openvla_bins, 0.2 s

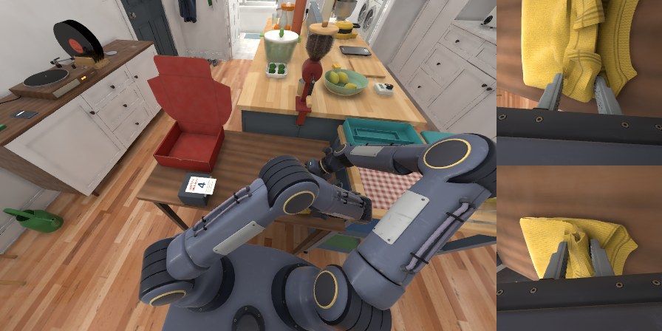R 242 63 762, -53 45 72, 84 43 34, 30. L 224 163 684, -44 15 89, 84 43 34, 42. Base. Camera 687, 0 -61 -79

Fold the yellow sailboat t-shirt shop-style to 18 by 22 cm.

127 126 125 125 147 114 143 126 125 125 125 147 114 145 128 128 128
